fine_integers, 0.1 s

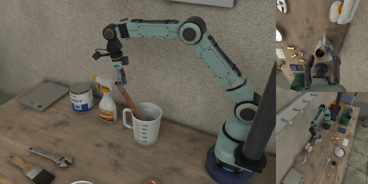R 431 27 1139, -18 -1 -98, 35 -94 -5, 50. Camera 42 656 1605, 38 -74 -56, -89 -46 0
43125,2744,113893,-30563,-5585,2839,4964

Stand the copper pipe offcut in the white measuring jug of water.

43236,2745,114794,-30577,-5592,2559,4966
